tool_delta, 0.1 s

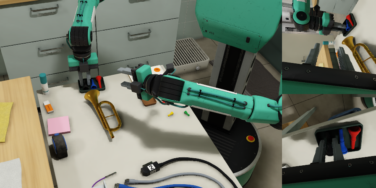R -188 938 1059, 2 100 -9, 97 0 23, 17. L -30 785 915, -72 33 61, 24 94 -23, 44. Camera 963, 3 68 73, 100 -4 0

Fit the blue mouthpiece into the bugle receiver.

R498502481500500500500 L500500500500500500500
